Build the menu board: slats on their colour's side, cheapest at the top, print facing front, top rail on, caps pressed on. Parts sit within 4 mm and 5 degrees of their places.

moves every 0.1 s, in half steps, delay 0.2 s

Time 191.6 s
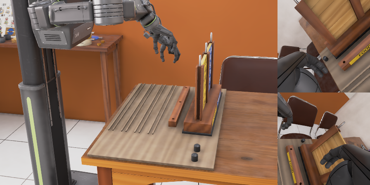C522 R519614640502600496594499535050t513508605i520570606m505571605r491534556l482533550e472557564 L530640693499600500404499529042t512488605i520434605m506433605r492466555l482467550e489568768

R392570452503450505500 L516546377500498500500e599522377
R400570453502450504500 L518552363e595530360
R405572453502448504500 L516552359499498499500e582534354
R414570453503448503500 L514554358499498499500e566540350
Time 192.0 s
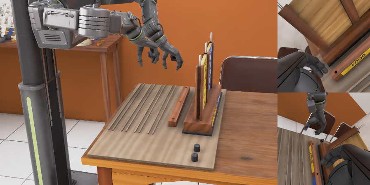C522 R502625633501600497581501559050t513508605i520570606m505571605r491534556l482533550e462563552 L532646678500600501404500528042t512488605i520434605m506433605r492466555l482467550e501570756

R422568455503448503500 L514554358499498499500
R435564456503450503500 L517554357499498499500
R445560459501450501500 L517552360
R458554463501450501500e478488489 L514544379499498499500e510544378
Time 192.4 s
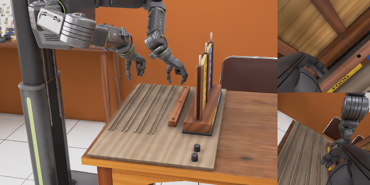C522 R489636626501600499561501579050t513508605i520570606m505571605r491534556l482533550e450568543 L535655656500600501404500526042t512488605i520434605m506433605r492466555l482467550e513576733

R467548468501452501500e490490494 L510534405e503534401
R479538476501458501500e497496497 L507522442e499520438
R488526484500466500500e500500500 L503510470
R494514492500478500500
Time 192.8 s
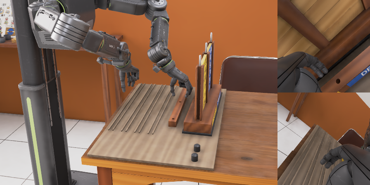C522 R482645620500600500537500593050t513508605i520570606m505571605r491534556l482533550e445567540 L538662637500600501403500526042t512488605i520434605m506433605r492466555l482467550e515583713

L499500499499500499500
hold
hold
hold
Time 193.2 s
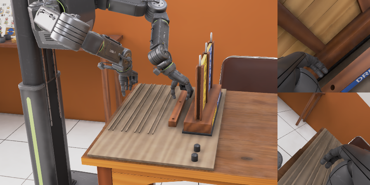C522 R481647618500600500526500597050t513508605i520570606m505571605r491534556l482533550e445567540 L538663635500600500403500525042t512488605i520434605m506433605r492466555l482467550e515584709

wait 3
R499500504 L500498503
L500498506
hold
R499498504
hold
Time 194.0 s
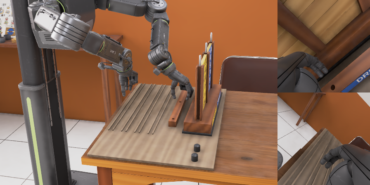C522 R481648618500600500526500597050t513508605i520570606m505571605r491534556l482533550e445567540 L538663635500600500403500525042t512488605i520434605m506433605r492466555l482467550e515584709

hold
hold
L497518500t500497500i500503500m500503500
L494536500t500495500i500505500m500505500
L494546500i500505500
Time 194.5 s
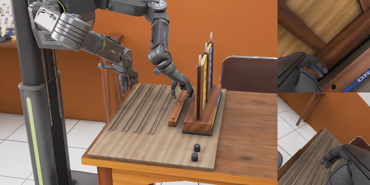C522 R482647619500600500526500597050t513508605i520570606m505571605r491534556l482533550e446567540 L538663635500600500403500525042t512488605i520434605m506433605r492466555l482467550e515584709

L493542502t500495500i500505500m500505500
L496526502499500501500t500495500i500505500m500505500
L496514502t500495500i500505500m500505500
Lt500498500i500503500m500505500
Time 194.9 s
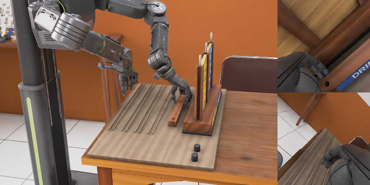C522 R482647619500600500526500597050t513508605i520570606m505571605r491534556l482533550e446567540 L538669635500600500403500525032t512483605i520439605m506439605r492466555l482467550e514588708

L499502501t501493498i500504499m500503499
Lt502484496i499507498m499506498r500500498l500500498
L500500500t502477493i499510497m499508496
Lr500500497
L500494500i499511497m500509497l500500498
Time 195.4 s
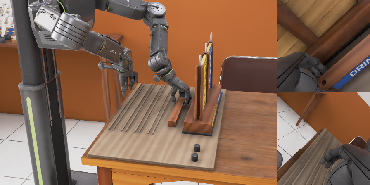C522 R481647619500600500526500597050t513508605i520570606m505571605r491534556l482533550e446567540 L538671635500600500403500525026t512480604i520443605m505442605r492466554l482467549e514589708

L499470501r500500498e506480502
L497442503500502500500r500500498l501500498e510460509
L485426505501512499500
L469428507501524499500r500500498l500500498
L452450511500534500500
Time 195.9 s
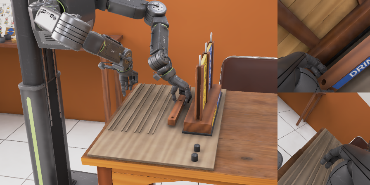C522 R482647619500600500526500597050t513508605i520570606m505571605r491534556l482533550e446567540 L538668635500600500403500526025t512480604i520443605m505442605r492466551l482467547e514587708

L444470512500542500500m499510496r499500498l500500498
L440486513500546500500
L439494515500550500500e500480533
L439496515499550501500t503479493r500499499l500499499
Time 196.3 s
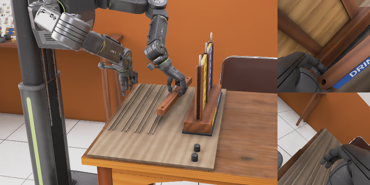C522 R481647619500600500526500597050t513508605i520570606m505571605r491534556l482533550e446567540 L532659636500600500408500540025t512480604i520443605m505442605r492466549l482467545e515581714

L440498513499550501500
L443498513501550501500
L447498512501550501500
L450498511500550500500r500499499l500499500
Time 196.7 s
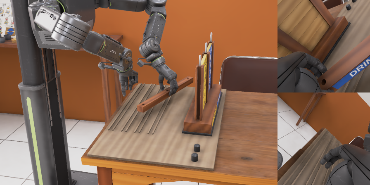C522 R482647619500600500526500597050t513508605i520570606m505571605r491534556l482533550e446567540 L523658638500600500422500563025t512480604i520443605m505442605r491465548l482466543e515578719

L449498509499550501500
L452498508499550501500e501476511
L455496508500550500500e503468500
L459496507500550500500
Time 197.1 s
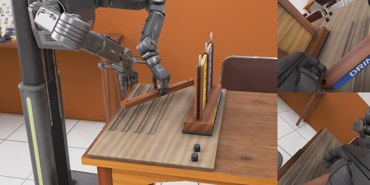C522 R482647619500600500526500597050t513508605i520570606m505571605r491534556l482533550e446567540 L515658639500600500442500582025t512480604i520443605m505442605r492464547l482465543e515576723

L462498506500550500500
L463498505500550500500
L465498506500550500500
L468498506500550500500
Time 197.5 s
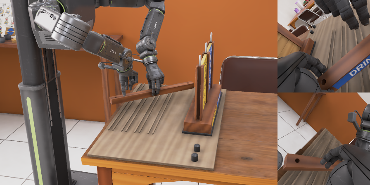C522 R482647619500600500526500597050t513508605i520570606m505571605r491534556l482533550e446567540 L508658640500600500467500594025t512480604i520443605m505442605r492464547l482465543e515572723

L469498505501550501500
L473496503501550501500
L475500501500548500500
L479512503500544500500
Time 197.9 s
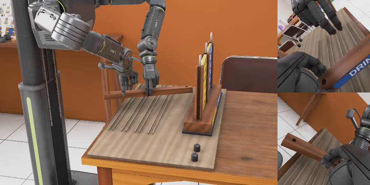C522 R482647619500600500526500597050t513508605i520570606m505571605r491534556l482533550e446567540 L503658641500600500494500600025t512480604i520443605m505442605r492464547l482465543e516566719

L482528502500538500500
L486542504500528500500
L492548503
L495538503
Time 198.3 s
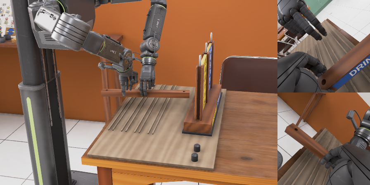C522 R482647619500600500526500597050t513508605i520570606m505571605r491534556l482533550e446567540 L500660641500600500519500598025t512480604i520443605m505442605r492464547l482465543e517561712

hold
hold
hold
hold
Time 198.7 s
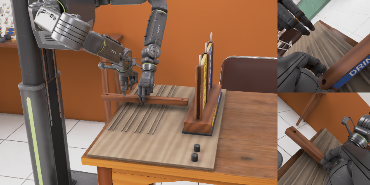C522 R482647619500600500526500597050t513508605i520570606m505571605r491534556l482533550e446567540 L499666641500600500526500597025t512480604i520443605m505442605r492464547l482465543e517565710

hold
hold
L499500501
L499506501
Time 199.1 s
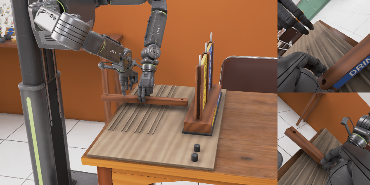C522 R482647619500600500526500597050t513508605i520570606m505571605r491534556l482533550e446567540 L499667641500600500525500597025t512480604i520443605m505442605r492464547l482465543e517566710

L499510501
L499512499
L500512500
L499514501
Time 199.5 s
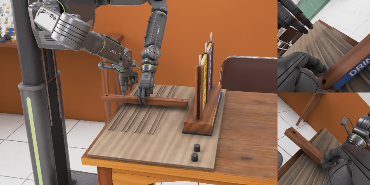C522 R482647619500600500526500597050t513508605i520570606m505571605r491534556l482533550e446567540 L499668641500600500525500597025t512480604i520443605m505442605r492464547l482465543e517567710

L499514501
L499514501
L499498501
hold
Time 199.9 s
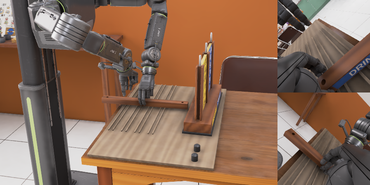C522 R482647619500600500526500597050t513508605i520570606m505571605r491534556l482533550e446567540 L499670641500600500525500597025t512480604i520443605m505443605r492464547l482465543e517569709

hold
hold
Lt501479494i498511497m500509497
hold
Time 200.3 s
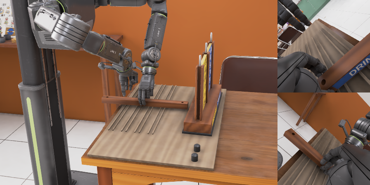C522 R482647619500600500526500597050t513508605i520570606m505571605r491534556l482533550e446567540 L499670641500600500525500597025t512480604i520443605m505443604r492464547l482465543e517569709

Lt501486497i499508498m500506498
L499496501t501497500i500502500m500502500
L499494501t501500500i501499500m500499500
Lt500501500i500498500m500498500
Lt500501500i500498500
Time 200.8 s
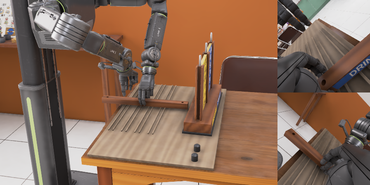C522 R482647619500600500526500597050t513508605i520570606m505571605r491534556l482533550e446567540 L499670641500600500525500597027t512482605i520442605m505442605r492464547l482465543e517569709

Lt500502500i500498500m500498500
L497490503t500506500i500493500m500493500r500500501l500500501
L497464503t500508500i500491500m500492500r500501504l500500503
L499442507t500506500i500493500m500493500r500501503l500501503
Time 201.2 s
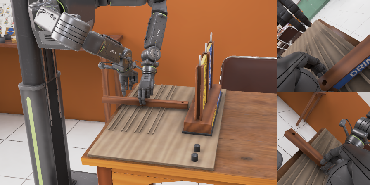C522 R482647619500600500526500597050t513508605i520570606m505571605r491534556l482533550e446567540 L499669641500600500525500597031t512483605i520440605m505440605r492464547l482465543e517568709

L504442517r500501505l501502505
L506456527r500501504l501502503
L508470534r500501504l501501502
L511476536r500500502l500500501e495472530
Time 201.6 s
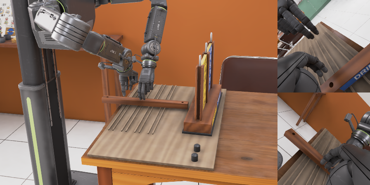C522 R481647619500600500526500597050t513508605i520570606m505571605r491534556l482533550e446567540 L499662643500600500525500597046t512490605i520432605m505432605r492466552l482467548e517562711

L511478539l500500501e494480537
R499500504 L512476540501498501500r500500501l500500501e493482547
R511510521 L523470558500490500500e485490583
R526524540 L540464578500482500500e472502625
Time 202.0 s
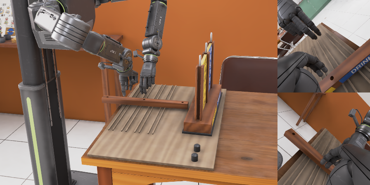C522 R482647619500600500526500597050t513508605i520570606m505571605r491534556l482533550e446567540 L501658648500600500525500597047t512490605i520432605m505432605r492466555l482467549e516557716

R545538564 L550466579500470500500e466504625
R557550580 L555472568500462503500e464516610
R565554590 L557478551500454503500e464526594
R565556593 L560484540500450500500e464540586
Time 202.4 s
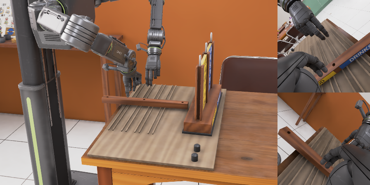C522 R486651625499600500526501597050t513508605i520570606m505571605r491534556l482533550e452569544 L508653659500600500514500599047t512490605i520432605m505431605r492466556l482467550e512556732

R557548580 L563488535501450499500e465548576
R543538565 L567490533501448499500e467550564
R527524542e529522539 L570494533501448499500e469548553
Re514514520 L573496533501448499500
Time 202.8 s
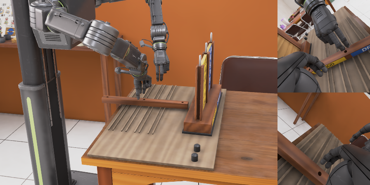C522 R496660638499600499526501597050t513508605i520570606m505571605r491534556l482533550e466577556 L517650665499600500488500599047t512490605i520432605m505431605r492466556l482467550e507561746

L576500532501448499500
L577504531500450497500
R499500499 L580506528499450499500
L582508528499450499500
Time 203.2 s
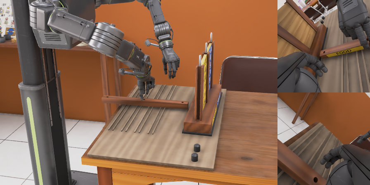C522 R499662642499600500526500597050t513508605i520570606m505571605r491534556l482533550e469580561 L529650671499600501461499592047t512490605i520432605m505431605r492466556l482467550e502568753

L584512526500450500500
L585516528501448499500
L588520525501448499500
L591522525501450499500
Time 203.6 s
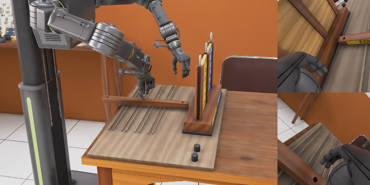C522 R499662642500600500526500597050t513508605i520570606m505571605r491534556l482533550e469580561 L542652675499600500438499578047t512490605i520432605m505431605r492466556l482467550e502572754

L593526522501450499500e521520465
L595530523501450499500e526526453
L599532521500450497500e525524450
L597534520500450497500
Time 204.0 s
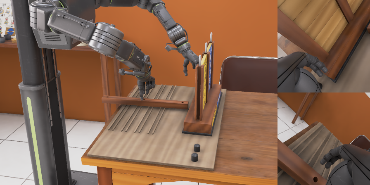C522 R499662642500600500526500597050t513508605i520570606m505571605r491534556l482533550e469580561 L557656679499600500419499558047t512490605i520432605m505431605r492466556l482467550e504575751

L585528516500456497500
L569522513501464499500
L544514507501478499500
hold
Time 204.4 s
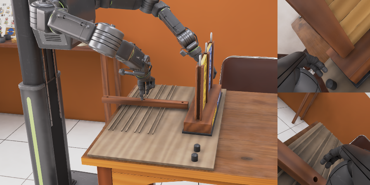C522 R499662642500600500526500597050t513508605i520570606m505571605r491534556l482533550e469580561 L572661683499600500406499535047t512490605i520432605m505431605r492466556l482467550e508580743

hold
hold
hold
hold
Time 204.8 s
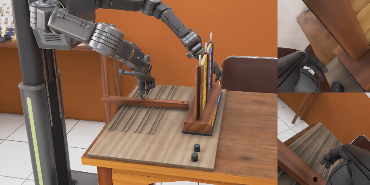C522 R499662642500600500526500597050t513508605i520570606m505571605r491534556l482533550e469580561 L576662683499600500404499528047t512490605i520432605m505431605r492466556l482467550e509582739

hold
hold
R497500497 L496498496
hold
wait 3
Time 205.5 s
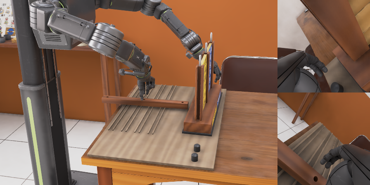C522 R499662642500600500526500597050t513508605i520570606m505571605r491534556l482533550e469580561 L576662683499600500404499528047t512490605i520432605m505431605r492466556l482467550e509582739

R497518500t500502500i500498500m500498500
R497534500t500505500i500495500m500495500
R499542499
R499538499500498497500t500504500i500495500m500495500
R497526500t500504500i500495500m500495500
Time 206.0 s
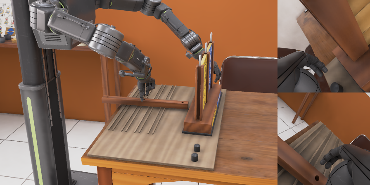C522 R499665642499600500526500597046t513510605i520568606m505569605r491534556l482533550e469581561 L576662683499600500404499528047t512490605i520432605m505431605r492466556l482467550e509582739

Rt500504500i500495500m500495500
R497504500500500500500t500504500i500494500m500495500
Rt500504500i500494500m500495500
R499500501t500505500i500494500m500495500
